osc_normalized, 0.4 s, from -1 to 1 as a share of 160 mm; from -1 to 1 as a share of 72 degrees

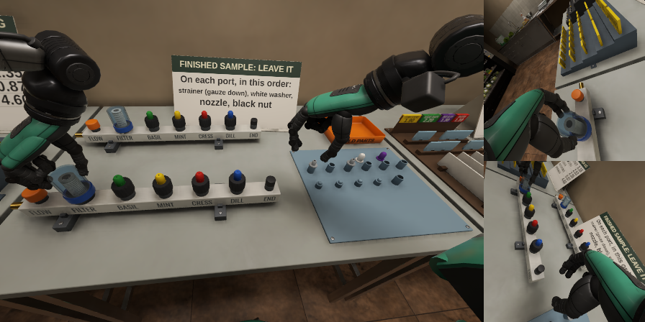R 370 -261 175, 0 0 -100, 82 57 0, 42, tips 15 18 124, 24 75 125, 6 75 125, -10 40 66, -21 39 59. L 481 204 124, 0 -1 -100, 18 -98 1, 41, tips 16 -18 124, 24 -74 125, 7 -73 125, -10 -43 56, -22 -42 51. Base. Head -19 36. Camera 149 -29 408, 67 -26 -69, -32 -95 5

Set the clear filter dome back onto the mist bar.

[0.000, 0.000, 0.000, 0.000, 0.000, 0.000, 0.11, 0.000, 0.000, 0.000, 0.000, 0.000, 0.000, 0.000, 0.000, 0.000, 0.000, 0.000, 0.000, 0.000, 0.000, 0.000, 0.000, 0.000, 0.000, 0.000, 0.000, 0.000, 0.04, -0.007, 0.151, 0.026, 0.011, -0.090, 0.012, 0.000, -0.064, 0.006, 0.000, 0.000, 0.000, 0.000, 0.000, 0.000, 0.000, 0.000, 0.000, 0.000, 0.000]
